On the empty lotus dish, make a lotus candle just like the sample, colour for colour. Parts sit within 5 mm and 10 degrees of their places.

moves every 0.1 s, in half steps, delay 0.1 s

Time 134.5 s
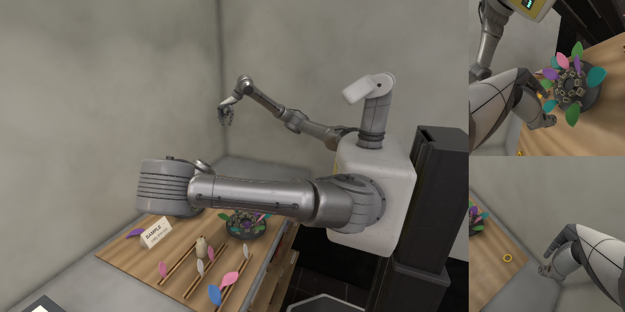C522 R487575561501600500402501521009t516532634i517568635m507548580r489544571e583576555 L492631444497593536401503484027t514479634i516419636m507453580r489457571e469551346

L496502400481554500500
L497502398480552501500
L499504399481552504500e506480499
L499504399481552507500e506478499
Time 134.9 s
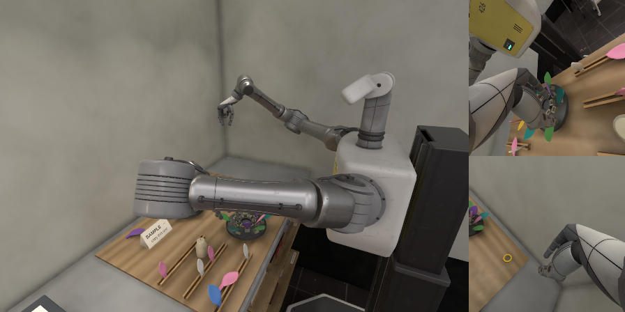C522 R487575561501600500402501521009t516532634i517568635m507548580r489544571e583576555 L492632423507597525402502521028t514480634i516419636m507453580r489457571e470549342

L499502399481554507500e506478499
L499504399483554508500
L502506398483554511500
L502506398485552512500
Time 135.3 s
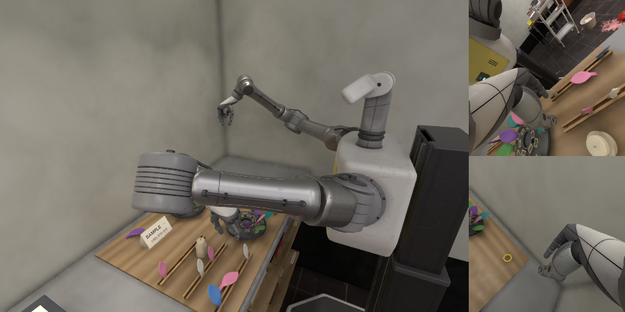C522 R487575561501600500402501521009t516532634i517568635m507548580r489544571e583576555 L492633402508599512417500555028t514480634i516419636m507453580r489457571e472544339

L502506398485552512500
L500512405487548513500e511482483
L502518417488544511500
L502522442492530509500
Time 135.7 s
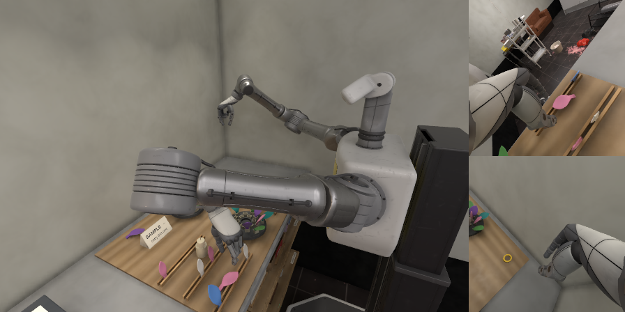C522 R487575561501600500402501521009t516532634i517568635m507548580r489544571e583576555 L492635383502600503440499580028t514480634i516419636m507453580r489457571e475541333

L503522466495518504500
L501514484
L501506496
L503500499499500502500
